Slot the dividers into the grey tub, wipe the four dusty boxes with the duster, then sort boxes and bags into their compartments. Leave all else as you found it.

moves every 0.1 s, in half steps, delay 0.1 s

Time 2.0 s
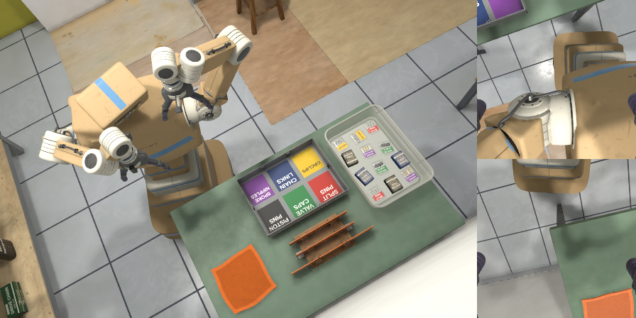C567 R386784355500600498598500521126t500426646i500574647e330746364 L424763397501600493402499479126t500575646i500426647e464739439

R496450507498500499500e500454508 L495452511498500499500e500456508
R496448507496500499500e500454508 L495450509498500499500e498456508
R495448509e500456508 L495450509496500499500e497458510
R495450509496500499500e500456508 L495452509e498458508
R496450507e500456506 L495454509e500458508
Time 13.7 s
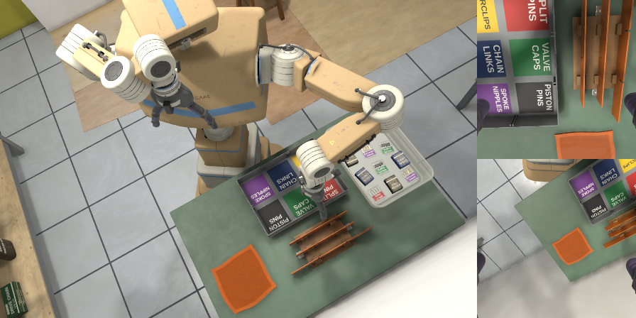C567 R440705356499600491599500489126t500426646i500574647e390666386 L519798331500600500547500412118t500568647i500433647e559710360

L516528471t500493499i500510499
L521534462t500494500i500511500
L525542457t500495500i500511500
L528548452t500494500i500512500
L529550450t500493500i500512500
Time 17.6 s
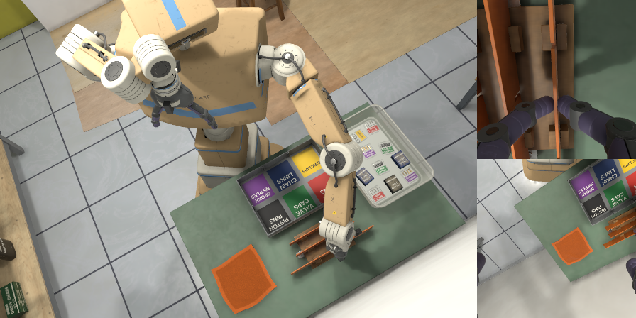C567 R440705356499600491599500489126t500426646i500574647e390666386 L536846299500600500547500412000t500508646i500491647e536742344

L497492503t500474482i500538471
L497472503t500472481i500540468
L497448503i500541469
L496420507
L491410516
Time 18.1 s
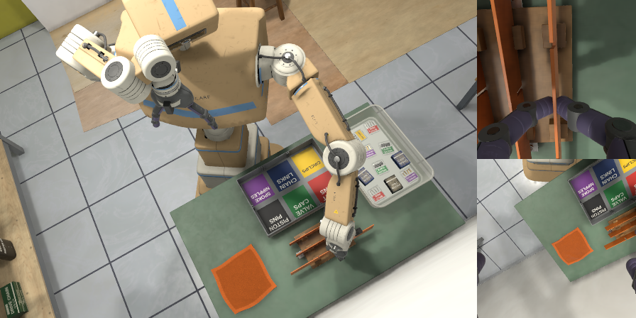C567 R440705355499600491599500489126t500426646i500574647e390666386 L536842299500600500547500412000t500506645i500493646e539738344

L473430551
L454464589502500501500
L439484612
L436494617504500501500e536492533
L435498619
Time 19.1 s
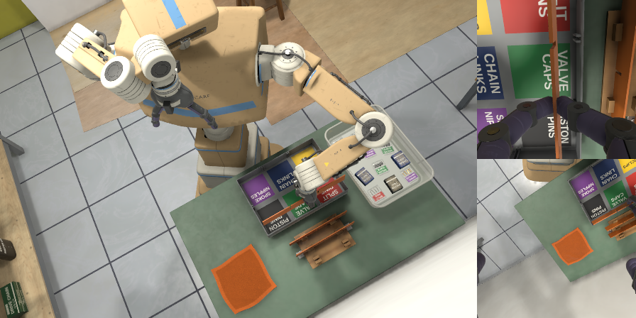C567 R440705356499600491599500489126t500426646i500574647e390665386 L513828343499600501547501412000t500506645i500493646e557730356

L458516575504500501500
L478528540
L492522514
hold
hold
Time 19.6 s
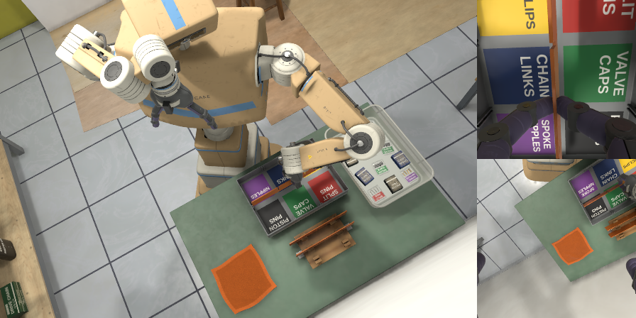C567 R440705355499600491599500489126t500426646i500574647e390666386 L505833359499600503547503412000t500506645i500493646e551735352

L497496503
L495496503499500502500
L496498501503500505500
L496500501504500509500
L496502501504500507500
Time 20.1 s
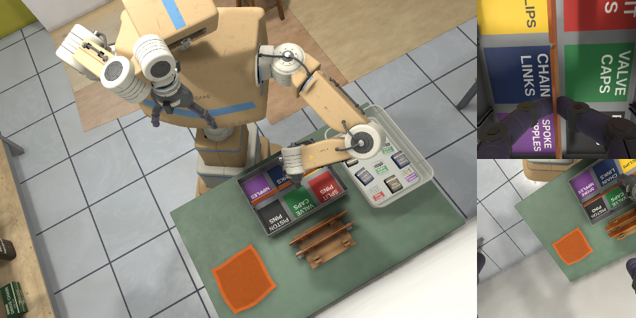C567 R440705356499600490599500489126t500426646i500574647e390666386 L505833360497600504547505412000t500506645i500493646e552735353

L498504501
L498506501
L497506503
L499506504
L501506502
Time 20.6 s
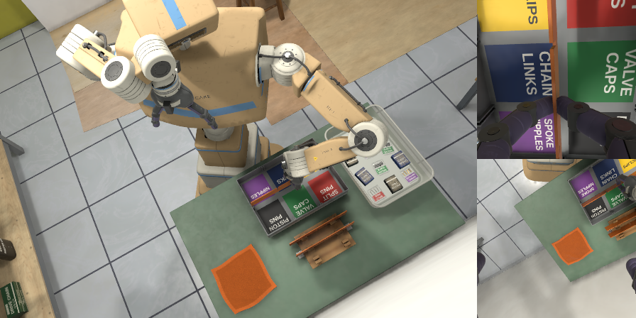C567 R440705356499600491599500489126t500426646i500574647e390666386 L504835359494600506547508412000t500506645i500493646e554736354

L501506502
L501506502
L499506504
L497506503501500498500
L496506501
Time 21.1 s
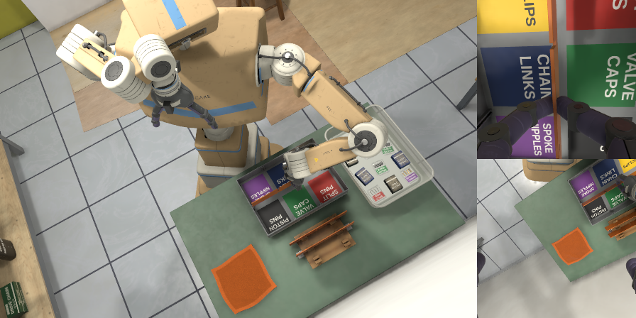C567 R440705356499600491599500489126t500426646i500574647e390666386 L505838360494600506547508412000t500506645i500493646e554738355

L496508501501500496500
L496508501
L498508501
L498508501
L497508503
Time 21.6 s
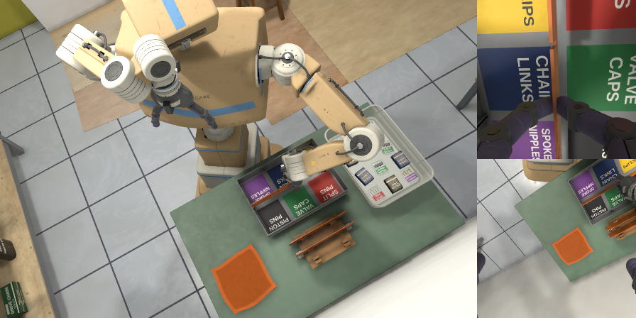C567 R440705356499600491599500489126t500426646i500574647e390666386 L504840359496600506547508412000t500506645i500493646e552740353

L497508503
L499508502
L499508502
L499508502
L498508501
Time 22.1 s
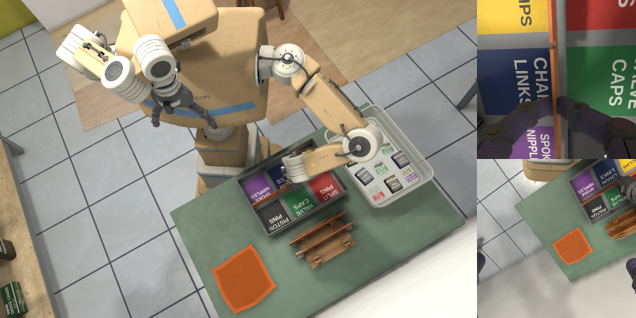C567 R440705356499600491599500489126t500426646i500574647e390666386 L504843359496600506547508412000t500506645i500493646e551742353

L498508501
L498508501
L499508504
L499508504
L499508502
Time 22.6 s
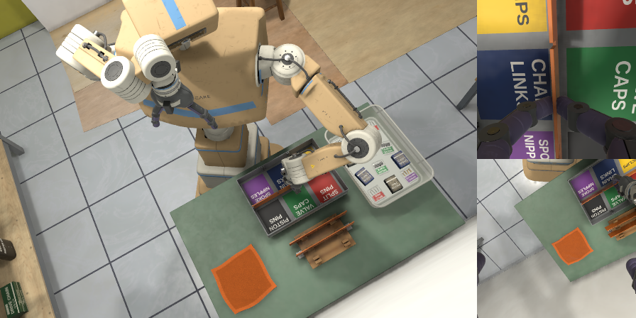C567 R440705356499600491599500489126t500426646i500574647e390666386 L504846359496600506547508412000t500506645i500493646e551743354

L498504501
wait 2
Lt500486493i500524487
Lt500499500i500501500
Lt500502500i500498500
Lt500504500i500496500
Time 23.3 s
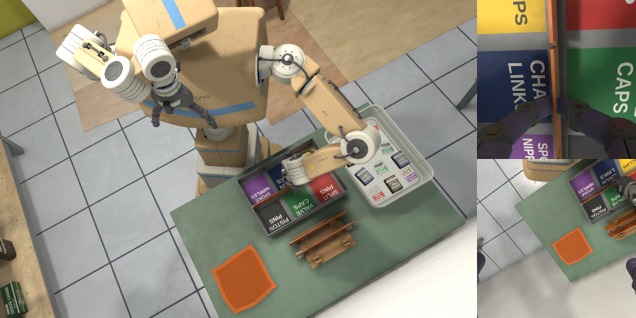C567 R440705356499600491599500489126t500426646i500574647e390666386 L504848359496600506547508412000t500507645i500492646e550744354

Lt500509500i500492500
Lt500510500i500491499
Lt500506500i500494500
Li500498500
L499484504t500500501
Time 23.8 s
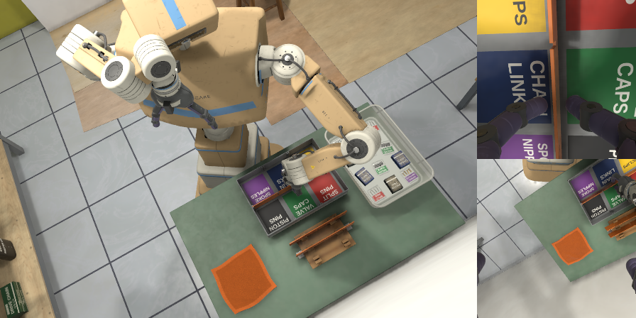C567 R440705356499600491599500489126t500426646i500574647e390666386 L504848359496600506547508412018t500517645i500483646e550744354

L499460504
L506442485
L519434455498500499500
L535448422497500497500e516448502
L547470393
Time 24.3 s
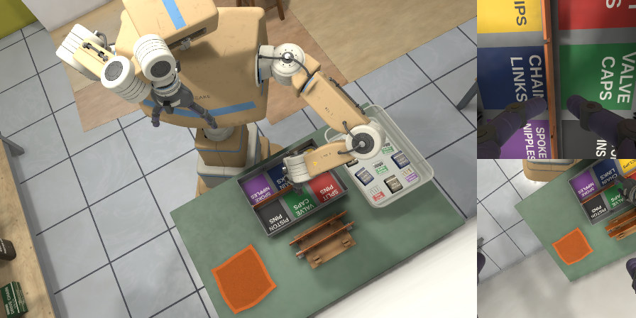C567 R440705356499600491599500489126t500426646i500574647e390666386 L506838355496600506547507412018t500517646i500483646e554738354

L554490376497500497500
L558496371495502496500
L559496371495502496500
L556496375495500496500
L547510395495500496500
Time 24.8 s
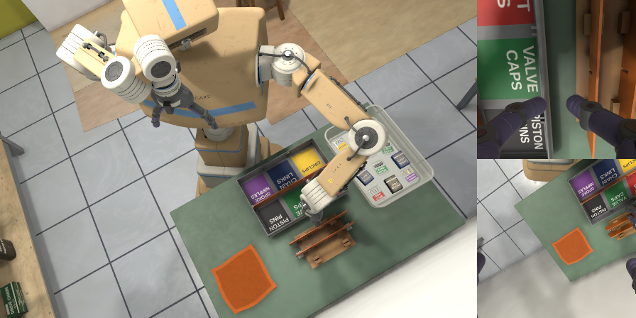C567 R440705355499600490599500489126t500426646i500574647e390666386 L520835324498600503546504411018t500517646i500483646e552732352

L531534428495500496500
L517552461
L506554487
L502540501
L498518506
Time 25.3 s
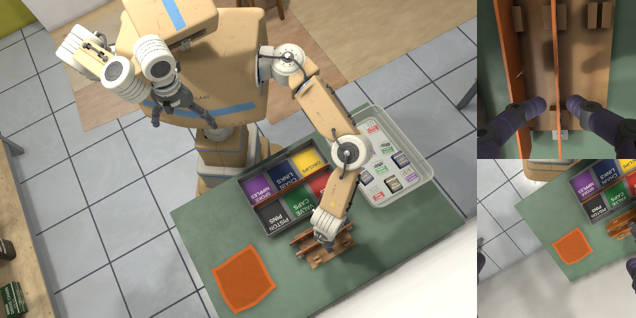C567 R440705355499600490599500489126t500426646i500574647e390666386 L527844307499600501547502412018t500517646i500483646e542738346

hold
L497496503498500499500
hold
hold
L499496502t500494500i500504500
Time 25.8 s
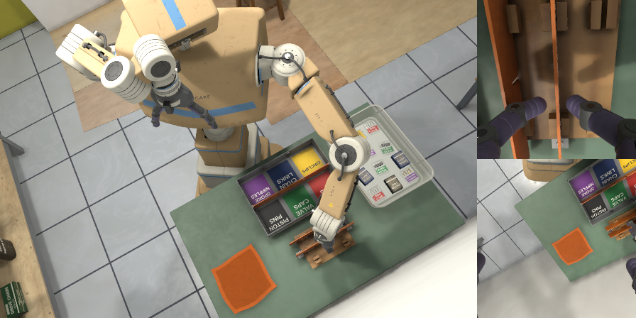C567 R440705356499600491599500489126t500426646i500574647e390666386 L527847307499600500547501411018t500517646i500483646e542740346

L500496500499500498500
Lt500494499i500504500
Lt500494500i500504500
Lt500495500i500504500
Lt500495500i500504500
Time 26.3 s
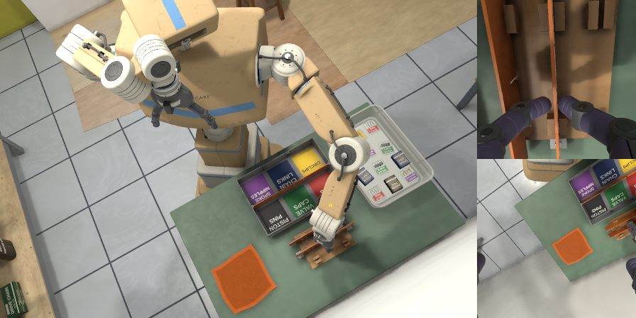C567 R440705356499600491599500489126t500426646i500574647e390666386 L527846307500600500547500411004t500509646i500488646e542740346

Li500505500
Lt500495498i500508497
Lt500484491i500524487
L499492504t500473483i500537474e495496495
L497472503t500471480i500540470e501478496
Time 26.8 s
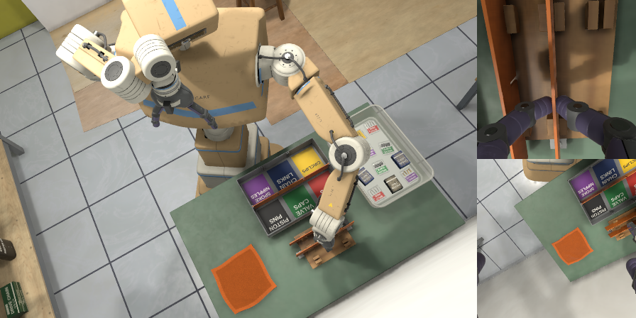C567 R440705356499600491599500489126t500426646i500574647e390666386 L527846307500600500547500411000t500505646i500492646e542740346

L497448503
L496422505
L490410512500494500500i500540470
L471430535502468501500t500473482
L451464561504438501500
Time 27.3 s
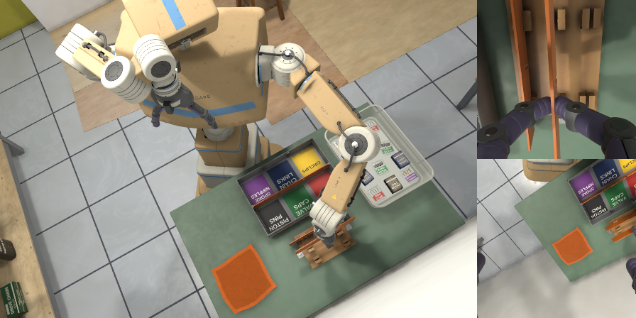C567 R440705356499600491599500489126t500426646i500574647e390666386 L526831308500600499550499413000t500504645i500492646e547730348

L439486576503418503500
L431494582503410503500
L430498584503410503500e501514502
L429498588503410503500
L430498586503410503500
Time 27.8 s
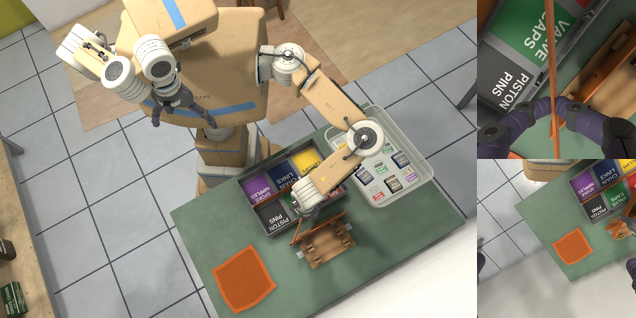C567 R440705356499600491599500489126t500426646i500574647e390666386 L511828328499600500595501469000t500504645i500492646e551731351

L430498584503410503500
L434498579503410503500
L442502571503414503500
L459516551504442501500
L477528529502476501500
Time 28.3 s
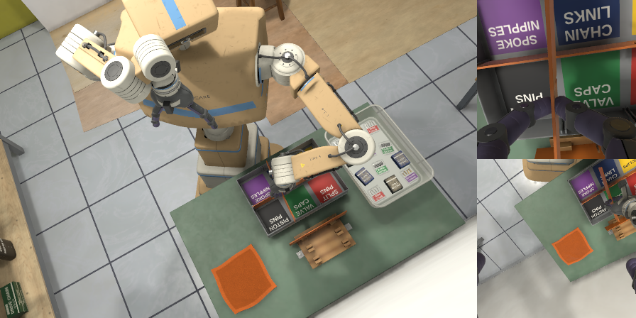C567 R440705356499600491599500489126t500426646i500574647e390666386 L495829347496600500590503543000t500504645i500492646e546737349

L490522512e490512497
L496508505
hold
hold
hold
L501498504496502501500
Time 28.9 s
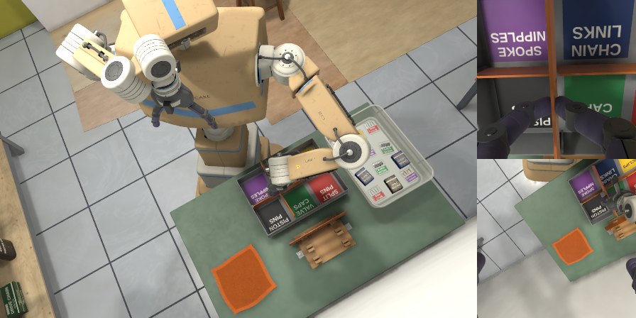C567 R440705356499600491599500489126t500426646i500574647e390666386 L493833350496600501588503547000t500504645i500492646e544741347

L503500505491502502500
L503502505
L499504502
L498506501
L498506501
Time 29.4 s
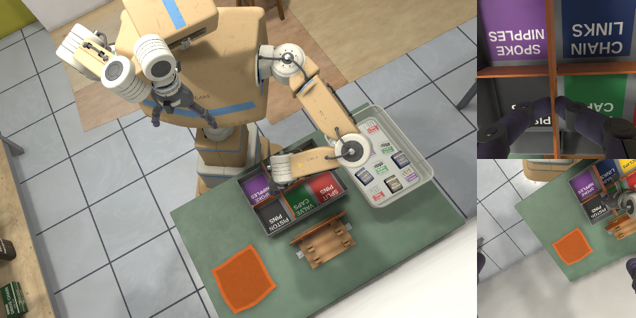C567 R440705356499600490599500489126t500426646i500574647e390666386 L494834350495600497589506546000t500504645i500492646e545742349

L497506503
L496506505
L496506505
L498506506
L499506504
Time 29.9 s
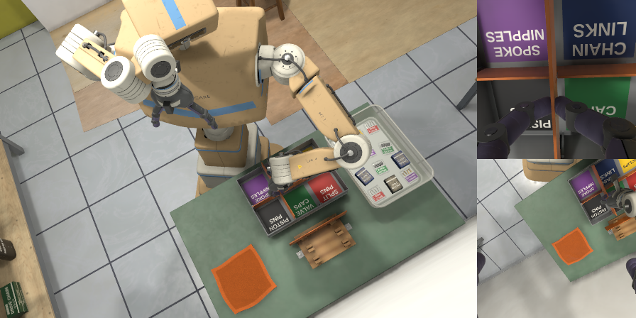C567 R440705355499600491599500489126t500426646i500574647e390666386 L494837350495600497589506546000t500504645i500492646e545743349

L499508504502500501500
L498508499504500501500
L500508500503500503500
L500508500
L499508502502500501500
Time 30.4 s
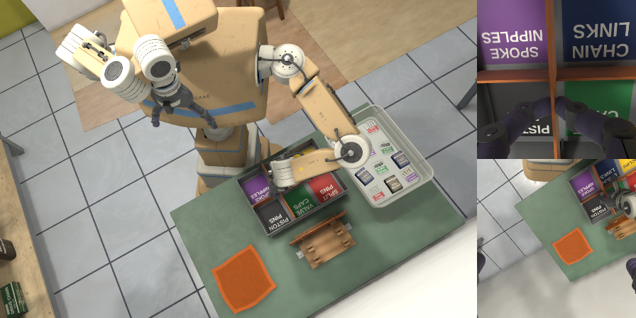C567 R440705356499600491599500489126t500426646i500574647e390666386 L494840350494600499588506546000t500504645i500492646e545745350

L498508501
L498508501500500500500
L498508501
L499508502
L499508502
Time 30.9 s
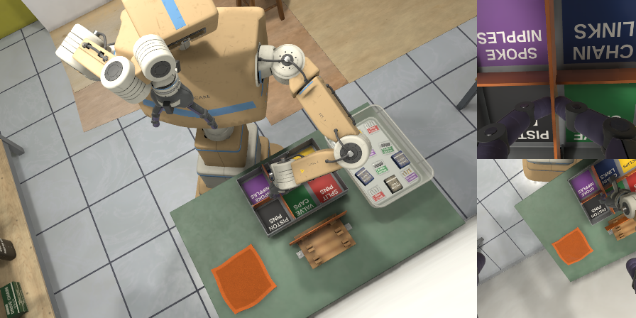C567 R440705356499600491599500489126t500426646i500574647e390666386 L494843350494600500589506546000t500504645i500492646e545746350

L499508504
L497508503
L498508501
L499508502
L499508504
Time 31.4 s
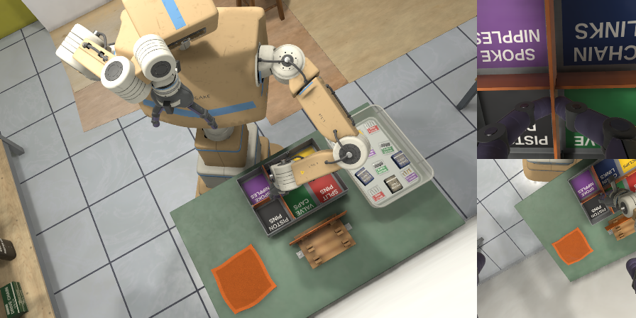C567 R440705356499600491599500489126t500426646i500574647e390666386 L494845350494600500588506546000t500504645i500492646e545748351

L497508503i500541469
L498508501
L499504502
hold
hold
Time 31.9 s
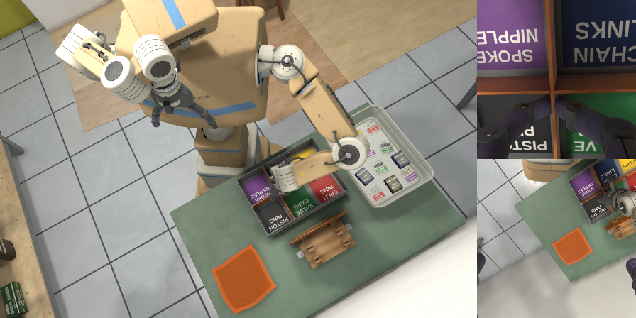C567 R440705356499600491599500489126t500426646i500574647e390666386 L494848350494600500588506546000t500504645i500492646e545750351

hold
hold
L498498501
L498500501
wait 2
L499496502
hold
L498498501
hold
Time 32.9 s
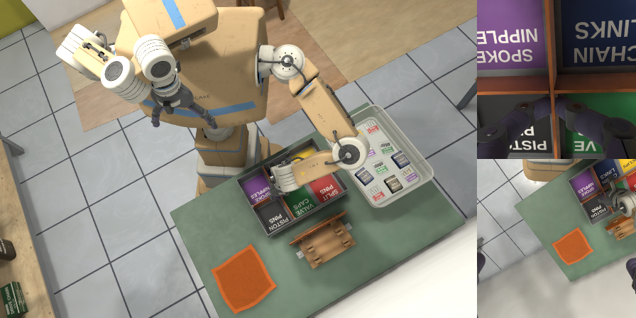C567 R440705355499600491599500489126t500426646i500574647e390666386 L494848350494600500589506546000t500504645i500492646e545750351

Lt500483491i500527484
Lt500497499i500505498
Lt500502500i500499500
Lt500504500i500497500
Lt500510500i500493500
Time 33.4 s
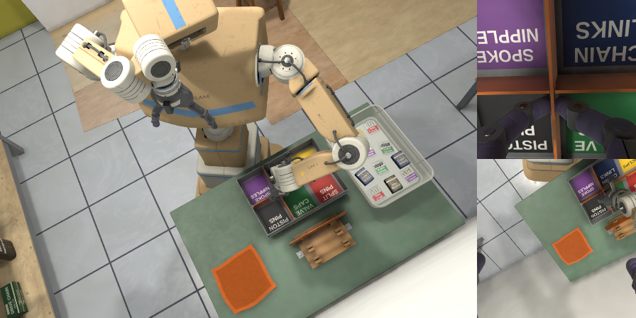C567 R440705356499600491599500489126t500426646i500574647e390666386 L494848349494600500588506546000t500506645i500490646e544750351

Lt500512500i500491500
Lt500508500i500495500
hold
L499488504
L499466504t500500501
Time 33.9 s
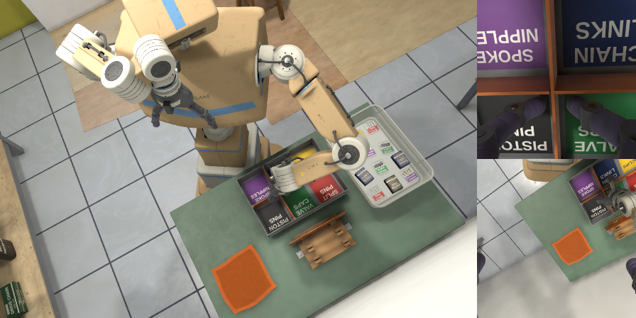C567 R440705356499600491599500489126t500426646i500574647e390666386 L494848350494600500589506546019t500518645i500482646e544750351

L503444497500506500500
L513436485501522498500
L527444470499544498500
L542468454499568498500
L552486440497586497500
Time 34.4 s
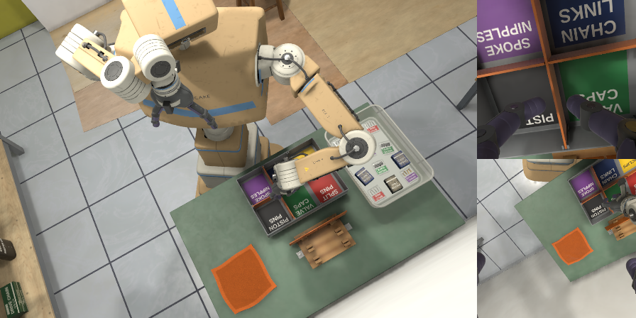C567 R440705356499600491599500489126t500426646i500574647e390666386 L498835345494600500597506526019t500518646i500482646e548742351

L555496437497592495500e510472501
L555498437497592495500
L556496435497594495500
L555496437497594497500
L555498439497596497500
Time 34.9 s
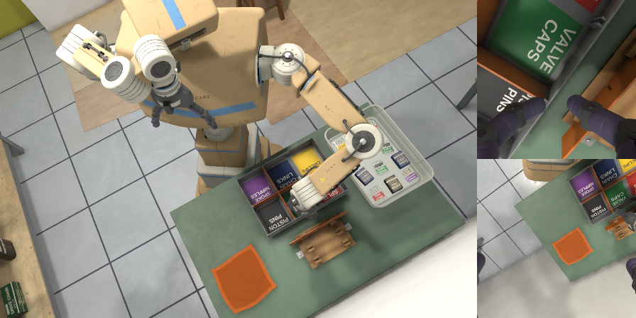C567 R440705355499600490599500489126t500426646i500574647e390666386 L513835328498600502585503448019t500518646i500482646e551735352

L548506447497586497500
L533528464497558497500
L521546479497530497500e477520485
L509552492499512498500
L502542499
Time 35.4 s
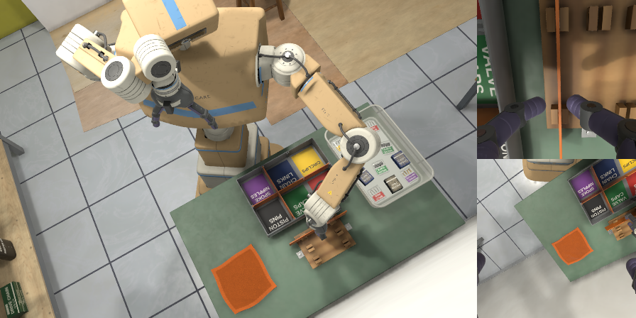C567 R440705356499600490599500489126t500426646i500574647e390666386 L522842317500600501547501412019t500518646i500482646e548736350

L499522504
L497504503498500499500
L497496503
hold
hold
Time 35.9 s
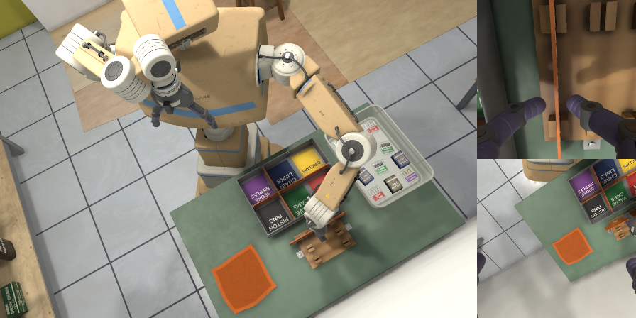C567 R440705356499600491599500489126t500426646i500574647e390666386 L522847317500600500546500411019t500518646i500482646e546739349

hold
L498496501
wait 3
Lt500494500i500504501
hold
Lt500494499i500504500
Lt500494500i500506500
Lt500495500i500506500
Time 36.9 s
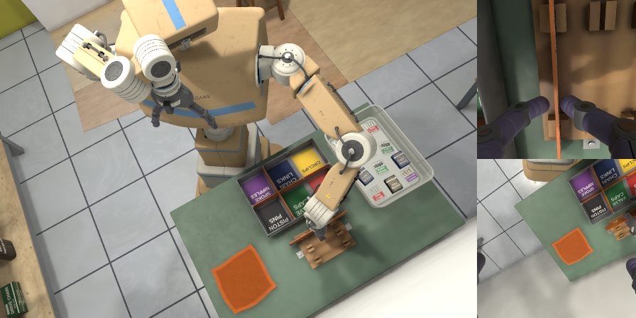C567 R440705356499600491599500489126t500426646i500574647e390666386 L522847317500600500546500411008t500511646i500486647e546739349

Lt500495500i500506500
Lt500496500i500506500
Lt500496498i500507497
Lt500485491i500524486
Lt500474483i500537473
L498488501t500471480i500541469
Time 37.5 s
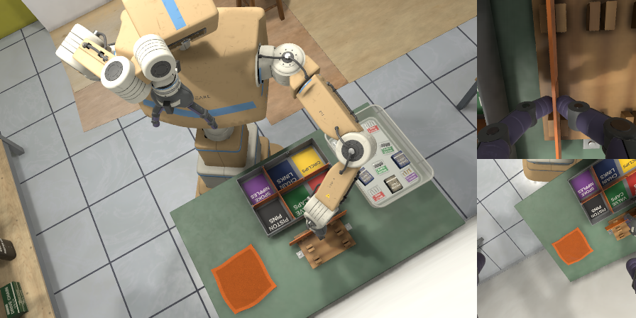C567 R440705356499600491599500489126t500426646i500574647e390666386 L522847317500600500546500411000t500506646i500492647e546739349

L498466501
L499438504
L498416508
L496412520500488500500
L493440546502458501500
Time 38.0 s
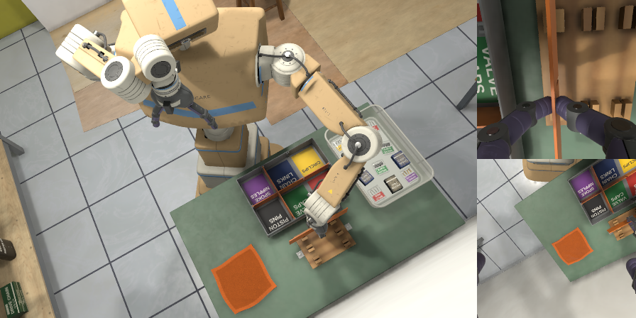C567 R440705355499600491599500489126t500426646i500574647e390666386 L522836317500600500546500411000t500505645i500493646e550733350

L490472570502430501500
L489492584503416503500e534504535
L489496590503410503500e533506536
L488498592503410503500e529506535
L488498594503410503500
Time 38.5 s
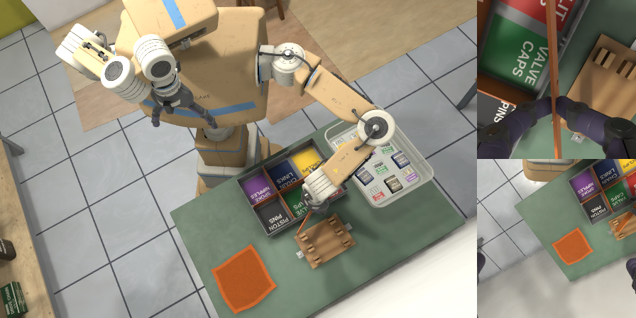C567 R440705356499600491599500489126t500426646i500574647e390666386 L521829334499600501587501451000t500505645i500493646e559730359

L488496592503410503500
L489498588504410501500
L490498580504412501500
L492506566501424502500
L493520546501456502500
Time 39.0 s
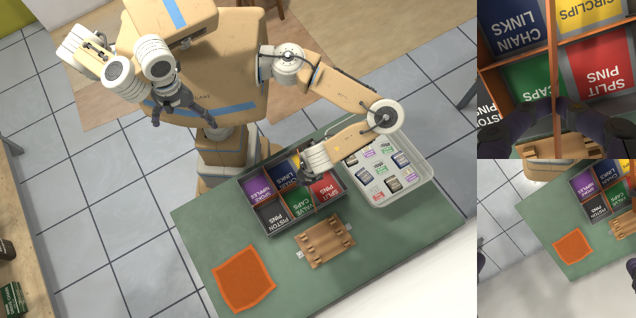C567 R440705356499600491599500489126t500426646i500574647e390666386 L519829356497600501596503528000t500505645i500493646e566733368

L496528528502484501500
L499518512
hold
hold
hold
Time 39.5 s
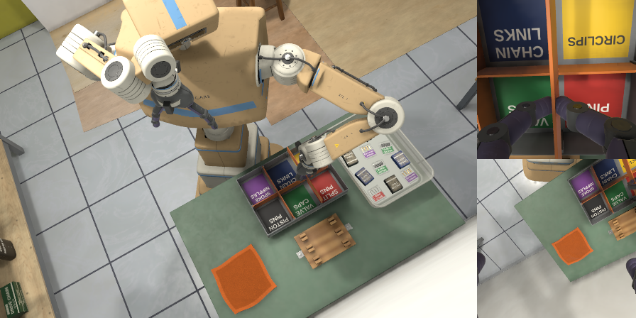C567 R440705355499600491599500489126t500426646i500574647e390666386 L518833363496600501588503547000t500505645i500493646e567736370

L497496503498500501500
L496498505491502504500
L498500506488502505500
L499504504
L499506502
L498506501
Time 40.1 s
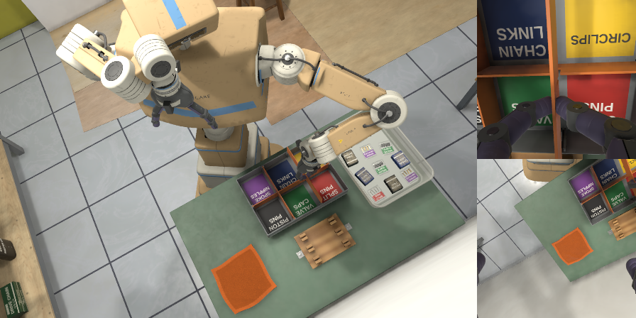C567 R440705356499600491599500489126t500426646i500574647e390666386 L518834363493600495589508545000t500505645i500493646e569736374

L497506503
L496506505
L496504505
L497504503
L499506504
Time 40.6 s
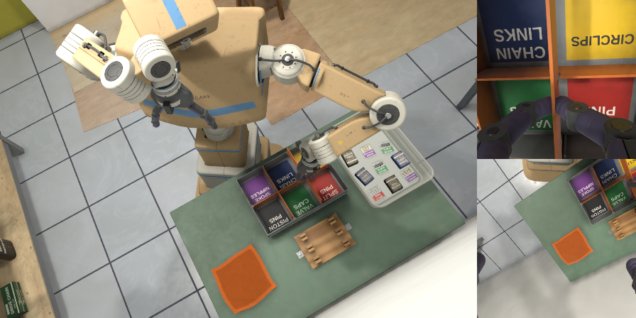C567 R440705356499600491599500489126t500426646i500574647e390666386 L518836363493600495589508545000t500505645i500493646e568737374

L499508502502500501500
L498508501503500503500
L498508499
L500508500502500501500
L498508501502500501500t500473482i500541468
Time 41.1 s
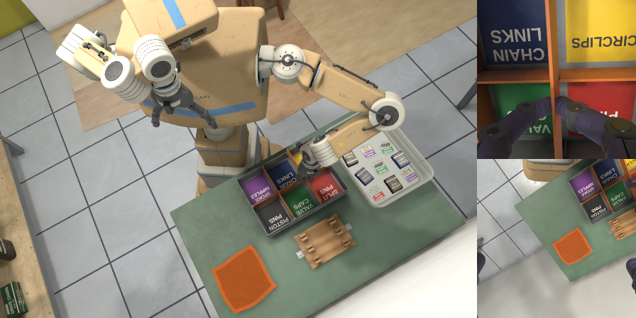C567 R440705356499600491599500489126t500426646i500574647e390666386 L518839363492600497589509546000t500505645i500493646e568738374

L498508501
L498508501
L499508502
L499508502
L498508501
